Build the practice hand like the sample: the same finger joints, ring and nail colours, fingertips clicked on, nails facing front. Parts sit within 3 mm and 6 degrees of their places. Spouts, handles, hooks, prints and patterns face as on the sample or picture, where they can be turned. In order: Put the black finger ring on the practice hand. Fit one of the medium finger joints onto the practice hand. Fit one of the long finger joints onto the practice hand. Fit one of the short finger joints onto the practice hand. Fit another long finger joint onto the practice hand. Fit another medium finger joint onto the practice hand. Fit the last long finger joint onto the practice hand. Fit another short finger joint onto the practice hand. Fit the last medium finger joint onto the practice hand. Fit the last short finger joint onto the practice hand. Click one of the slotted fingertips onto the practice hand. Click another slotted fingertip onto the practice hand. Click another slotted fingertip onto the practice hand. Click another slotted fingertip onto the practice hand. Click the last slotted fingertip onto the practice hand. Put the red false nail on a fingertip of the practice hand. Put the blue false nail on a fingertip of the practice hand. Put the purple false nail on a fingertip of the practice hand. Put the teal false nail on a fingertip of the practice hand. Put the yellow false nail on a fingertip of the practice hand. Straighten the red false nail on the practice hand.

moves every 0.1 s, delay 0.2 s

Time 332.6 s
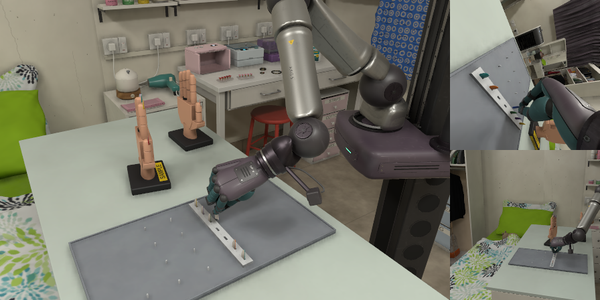C528 R497607402458583536419484443000t515539625i517550625m507544565r490540558l479540553e541511474

R487450562e557459552
R486454566e564462547
R486458569t503512496r500501499e569466539
R486460570e573470529
R486463571e574474518
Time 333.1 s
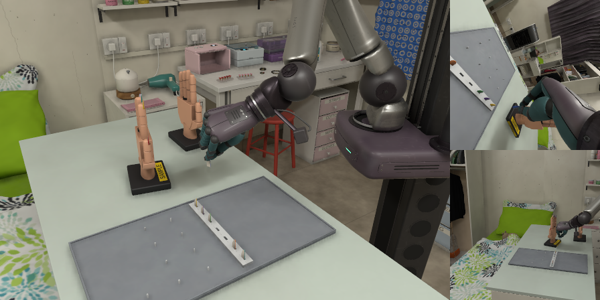C528 R492586425458583536419483443000t515540625i517550625m507545563r490541557l478541551e564494494

R485465572e571478507
R485467574e565483498
R484469575e554489498
R484471576e539497513
R483472576e523508539
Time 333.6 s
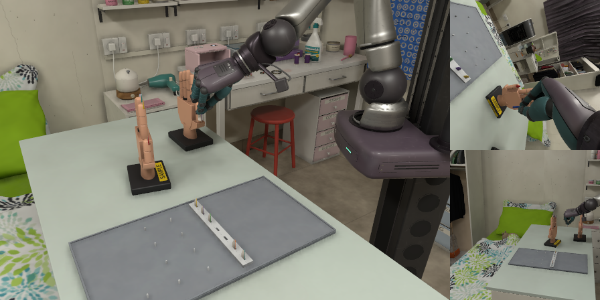C528 R487573451458583536419484443000t515539625i517550625m507545563r490542556l478541551e587486498

R483473577t503513496i501494498r500501499e513520563
R483475579e508530575
R484478579e506537576
R484481579e505541571
R484485579e503544564
